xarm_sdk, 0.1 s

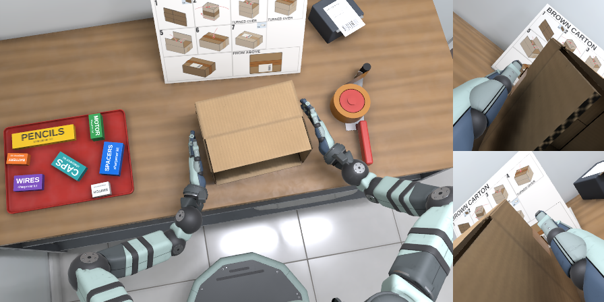R 551 -194 114, 34 94 -5, 94 -34 -8, 24, tips 47 87 62, 23 120 82, 4 129 86, -15 122 82. L 528 24 104, 50 -87 -7, -86 -50 11, 25, tips 47 -87 63, 22 -120 81, 4 -129 85, -15 -122 82. Base. Camera 230 59 1222, 25 -5 -97, -18 -98 1
right.set_servo_cartesian([550.8, -193.6, 114.2, -120.6, -84.5, 10.7])
right.set_gripper_position(258)
right.move_thumb(46.9, 87.5, 62.2)
right.move_index(22.6, 120.2, 81.5)
right.move_middle(4.1, 128.8, 85.5)
right.move_ring(-14.6, 121.7, 81.8)
left.set_servo_cartesian([527.5, 23.7, 104.1, 123.4, -82.5, -3.4])
left.set_gripper_position(264)
left.move_thumb(46.6, -86.8, 62.7)
left.move_index(22.4, -120.4, 81.4)
left.move_middle(3.6, -128.6, 85.4)
left.move_ring(-14.7, -122.0, 81.7)
base.move(0.0, 0.0, 0.0)

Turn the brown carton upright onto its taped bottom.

right.set_servo_cartesian([543.0, -182.7, 103.8, 75.6, -89.2, 174.5])
right.set_gripper_position(252)
right.move_thumb(46.9, 87.8, 62.3)
right.move_index(22.6, 119.9, 81.0)
left.set_servo_cartesian([522.6, 10.7, 94.0, 196.0, -88.8, -75.8])
left.set_gripper_position(262)
left.move_index(22.5, -120.5, 81.2)
left.move_middle(3.7, -128.6, 85.3)
